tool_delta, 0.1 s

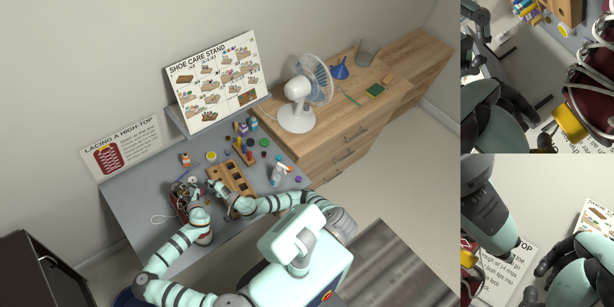R -61 1303 688, -70 60 38, -37 -77 52, 6, tips 15 26 90, 15 53 92, 5 37 62. L -162 1297 681, -80 24 55, -57 -1 -82, 7, tips 15 -25 91, 15 -53 92, 5 -36 63. Base. Camera 1505, 2 83 55, 100 -3 0

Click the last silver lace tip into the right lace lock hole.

R500500500t500500500i500499500m500500500 L498500489500500500499t500499500i500501500m500500500
